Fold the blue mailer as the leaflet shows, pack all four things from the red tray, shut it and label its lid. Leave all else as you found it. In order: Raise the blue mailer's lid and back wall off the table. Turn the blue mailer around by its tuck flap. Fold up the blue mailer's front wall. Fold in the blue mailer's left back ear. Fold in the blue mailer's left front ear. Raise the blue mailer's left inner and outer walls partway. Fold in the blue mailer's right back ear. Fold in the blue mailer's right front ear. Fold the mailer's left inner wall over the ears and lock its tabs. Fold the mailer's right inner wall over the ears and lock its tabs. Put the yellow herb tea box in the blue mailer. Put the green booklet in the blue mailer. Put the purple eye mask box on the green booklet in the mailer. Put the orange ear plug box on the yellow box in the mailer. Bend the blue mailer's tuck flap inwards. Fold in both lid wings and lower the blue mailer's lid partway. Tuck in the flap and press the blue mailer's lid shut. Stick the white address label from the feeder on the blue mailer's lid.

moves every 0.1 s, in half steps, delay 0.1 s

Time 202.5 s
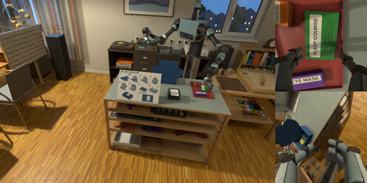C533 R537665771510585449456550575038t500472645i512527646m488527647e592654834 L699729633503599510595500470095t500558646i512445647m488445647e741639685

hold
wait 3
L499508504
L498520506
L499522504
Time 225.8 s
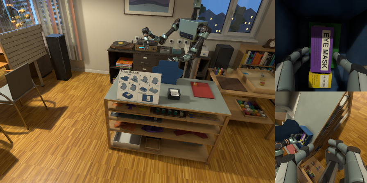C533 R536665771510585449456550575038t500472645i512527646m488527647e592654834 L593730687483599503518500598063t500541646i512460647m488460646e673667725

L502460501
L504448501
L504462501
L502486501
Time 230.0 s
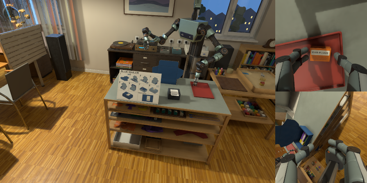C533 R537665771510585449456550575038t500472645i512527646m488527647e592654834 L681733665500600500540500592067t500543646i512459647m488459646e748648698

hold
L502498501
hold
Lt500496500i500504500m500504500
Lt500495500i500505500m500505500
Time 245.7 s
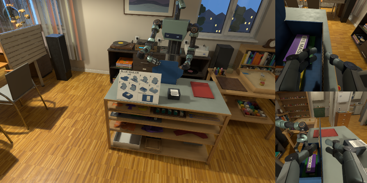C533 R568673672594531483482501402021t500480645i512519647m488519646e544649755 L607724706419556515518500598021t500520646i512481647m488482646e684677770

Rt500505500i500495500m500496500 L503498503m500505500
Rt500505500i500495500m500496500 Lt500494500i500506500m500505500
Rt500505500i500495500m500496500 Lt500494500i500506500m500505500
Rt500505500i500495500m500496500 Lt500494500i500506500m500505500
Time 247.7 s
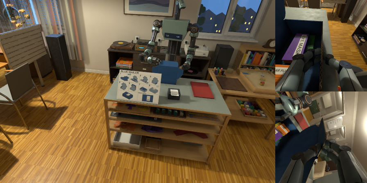C533 R569677680588506454496402479000t500493645i512512648m488504645e550668779 L607725706418556514517500599000t500507644i512494646m488494645e685677770

R502522507434500514500
R501522503437500513500
R501522498439500512500
R499520496442500511500
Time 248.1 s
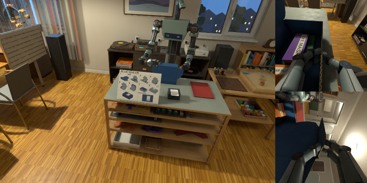C533 R569682681588491454504404526000t500493645i512511648m488504645e550668779 L607725706418556514517500599000t500507644i512494646m488494645e684677770

R499518496446500512500
R499514496452502512500
R499512496459502510500
R501508498475500507500
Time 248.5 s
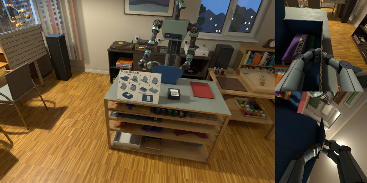C533 R569685680589481459510420560000t500494645i512511648m488505645e548663770 L607725706418556514517500599000t500508644i512494646m488494645e684677770

R500502500491500503500
hold
hold
hold
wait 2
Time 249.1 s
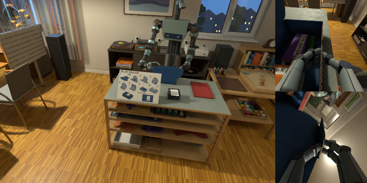C533 R569686680590479461512425565000t500494645i512511648m488505645e546660766 L607725706418556514517500599000t500508644i512494646m488494645e685677770

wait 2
R501494503525500495500t500515493i500483493m500491496 L502502501t500486493i500512494m500511495
R501490504549500491500t500499500i500499500m500499500 L502500501t500499500i500501500m500501500
R501484509564500489500t500498500i500502500m500501500 L501496503t500501500i500499500m500499500
R502482507573500488500t500497500i500503500m500502500 L501494503t500502500i500497500m500497500
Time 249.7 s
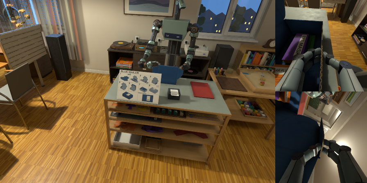C533 R569684680589488456507409540001t500492646i512512648m488507646e549666775 L607725706418556514517500599000t500509645i512492647m488492646e685677770

R503480505576500485500t500497499i500504499m500503499 L501492503t500503499i500497499m500497499
R503478503576500485500t500492500i500506499m500507499 Lt500508500i500491500m500492500
R503480503565500488500t500488500i500511498m500513499 L502494501t500510500i500489500m500490500
R502482501549500491500i500509498m500514500 L502494501m500491501
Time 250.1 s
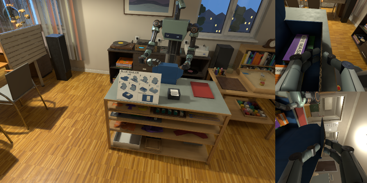C533 R569681681588503453499400492011t500487645i512517647m488513646e550668780 L607724706419556514517500599009t500514645i512487646m488487646e685677770

R487486506529500495500i500505499m500508501 L500484500
R467490519511500497500t500497500i500499500m500502501 L499472502
R453494529 L499458502
R448492531 L501450504t500501501
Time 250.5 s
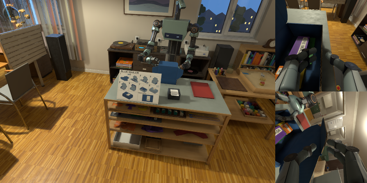C533 R565679683588508454495404473027t500478645i512523646m488522646e547668781 L607720706419556514517500599022t500520645i512480646m488480646e685677770

R460492525m500499500 L501458503
R484496512
hold
hold
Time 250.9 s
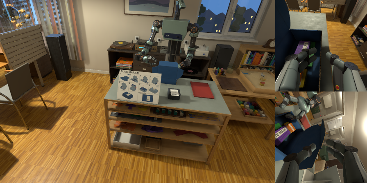C533 R557679687589508454495404474026t500478645i512521646m488521646e542668784 L607713706419556514517500599024t500521646i512480646m488480646e686677771

hold
hold
R494500498521504500500 L527482481t500498499m500501500
R488502492540508500500t500505498i500497499m500497499 L553468460498498499500t500499500i500501500
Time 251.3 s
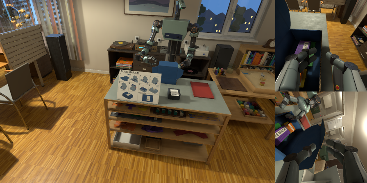C533 R557679686588511454495405469026t500478645i512521646m488521646e542668784 L609712704419556514517500599023t500521646i512480646m488480646e688677769

R487502487548510501500t500502500i500498500m500498500 L563462447
R488504486551510500500t500505498i500496499m500496499 L562462446500498500500
R487504487551510500500t500510497i500492498m500492498 L558460445500498500500
R485504489550510502500t500501500i500499500m500499500 L553460446498498499500
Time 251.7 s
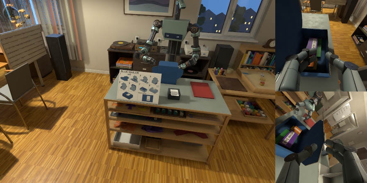C533 R554680683585526454492420440019t500482644i512518646m488519646e540666782 L621705694419557513516500599022t500520646i512481646m488481646e700674760

R484502491548510501500t500504499i500497499m500497499 L552458443498498499500
R485502489549510499500t500494503i500504502m500504502 L550458443498498499500
R487504487551510500500t500495502 L551460441
R487504487550510502500 L546460441500498500500
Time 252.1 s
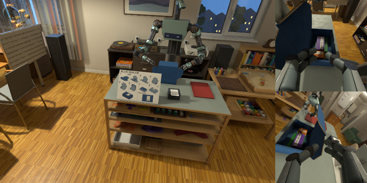C533 R551682680582544462486451414018t500482645i512518646m488518646e539661774 L633696680419557511515501599022t500520646i512481646m488481646e715666745

R485504489550510502500 L545458439498498499500
R485504489549510499500 L537458436498498499500
R485504489549510499500 L515458433499496497500
R485504489546510500500 L494460435499496497500
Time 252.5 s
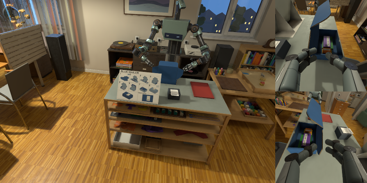C533 R548683677579555475479485403021t500480645i512519647m488519647e537654763 L641687665419558509513502599022t500520646i512481646m488481646e717660734

R490502492529506501500 L488476460
L494490487498498499500
hold
hold
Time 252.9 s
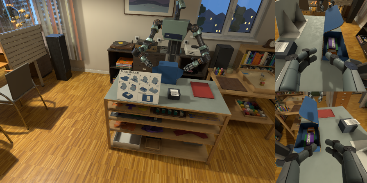C533 R546684676579559480477498403021t500480645i512519647m488519647e537649759 L639684659419559508511502599022t500520646i512481646m488481646e713660729

hold
L499500502
L498502499
L499502502
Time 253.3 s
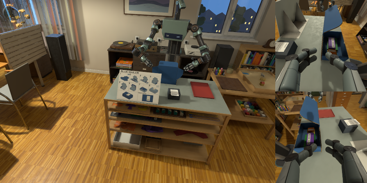C533 R546684676578559480477498403021t500480645i512519647m488519647e537650759 L640684660419559508511502599022t500520646i512481646m488481646e714660730

hold
R501498504 L501498504
hold
hold
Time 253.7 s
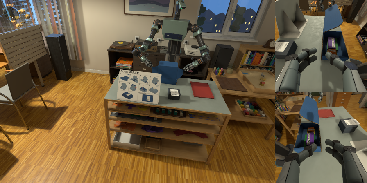C533 R546684676578559480477498403021t500480645i512519647m488519647e537650759 L640684660419559508511503599022t500520646i512481646m488481646e714660730

R517512499 L481508506
R534524498497498501500 L464520514501500498500
R539526498 L460524512
R530520497 L468520508
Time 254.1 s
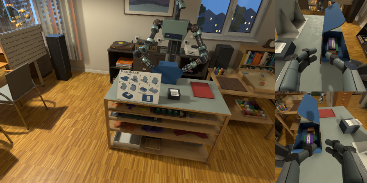C533 R552688676578559480478497403021t500480645i512519647m488519647e540652759 L634688661420559508511502599022t500520646i512481646m488481646e708663731

R522514497 L477514505
R513508500 L488506505
R506502502 L494502504
hold
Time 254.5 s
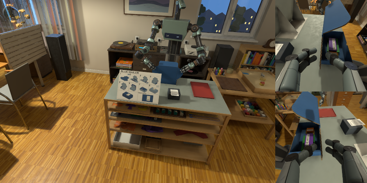C533 R555691675578559480478497403021t500480645i512519647m488519647e542653759 L631691662420559508511502599022t500520646i512481646m488481646e704665732

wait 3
R501498503
R501496504 L501496503
hold
hold
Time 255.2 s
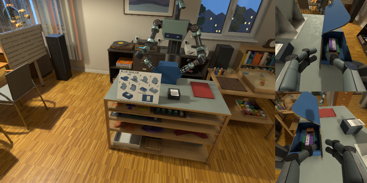C533 R555691675578559480478497403021t500480645i512519647m488519647e542653759 L631690662420559508511502599022t500520646i512481646m488481646e704665732

hold
Rt500505500i500495500m500495500 Lt500495500i500504500m500505500
hold
Rt500505500i500494500m500494500 Lt500495500i500504500
Rt500505500i500494500m500494500 Lt500495500i500504500m500505500
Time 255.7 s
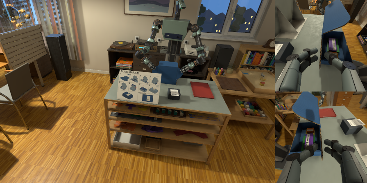C533 R555691675578559480478497403014t500484645i512515647m488515647e542653759 L631690662420559508511502599014t500516646i512484646m488485646e705665732

Rt500505500i500494500m500494500 Lt500495500i500504500m500505500
Rt500505500i500494500m500494500 Lt500495500i500504500m500505500
R501498503t500505500i500494500m500494500 Lt500495500i500504500m500505500
Rt500505500i500494500m500494500 Lt500495500i500504500m500505500
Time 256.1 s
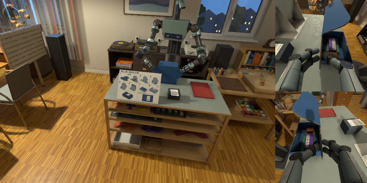C533 R555691675578559480478497403001t500490646i512508647m488508647e542653759 L631690662420559508511502599003t500510646i512488646m488491647e705665732

Rt500502499i500498499m500498499 Lt500495500i500504500m500505500
Rt500505497i500495497m500496497 Lt500500499i500504500m500500499
Rt500509495i500493496m500493496 Li500505500m500500499
Rt500511495i500492496m500492496 Lt500496498i500501499m500504498
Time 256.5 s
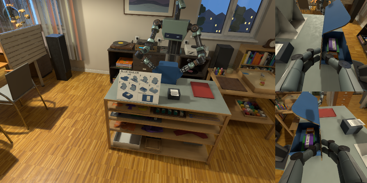C533 R555691675578559480478497403000t500491645i512507647m488507647e542653759 L631690662420559508511502599001t500509646i512491647m488491647e705665732

Lt500491497i500503498m500507498
Lt500487495i500505497m500509497
Lt500487495i500507497m500510497
Lm500510496
Lm500511496
hold
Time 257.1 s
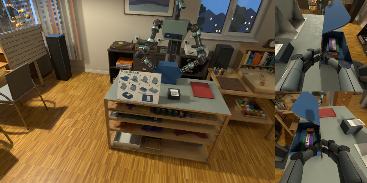C533 R555691675578559480478497403000t500492645i512507647m488507646e543653759 L631690662420559508511502599000t500507646i512492646m488492647e705665732

hold
R501498509505512497500 L501496509504490501500
R503498516509524497500 L501496515506480500500
R506496521512530495500 L500496521511472499500
R509496524512532495500 L499496523515466501500
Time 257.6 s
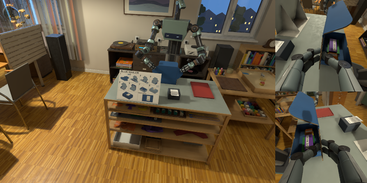C533 R555691676576559474467501406000t500492645i512507646m488508647e543656763 L631690663420559502502499600000t500507646i512492646m488492647e707665735

R510496522515534494500 L497496522516464501500
R513498517515536492500m500490496 L493498521516464501500t500489495m500513494
R517498514514534490500 L489498520516466503500
R520498515514534488500 L487496521517466506500
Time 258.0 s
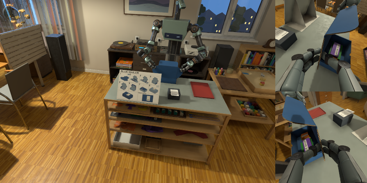C533 R557691680570560462444513418000t500493645i512506646m488509647e547665774 L631690667421560488476487596000t500507646i512493646m488490647e713666743

R523498514514532488500t500508496m500487495 L485496520519468506500
R524498510514528490500 L484498518517472506500
R518498504509518492500 L488498511511482504500
L492500504504492501500
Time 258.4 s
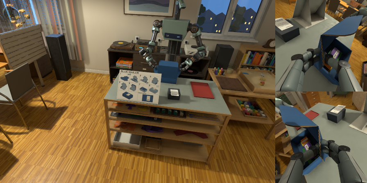C533 R559690683565560453429524434000t500492645i512507646m488509647e551670782 L629690670423560478456475587000t500507646i512491646m488492646e714668750

Rm500489496
hold
R506498500501502498500t500507497i500495498m500492497 L495500503501498503500t500492496i500506498m500509497
R513498504506514494500t500502499i500498499m500497499 L489500507510488503500t500497499i500502499m500503499
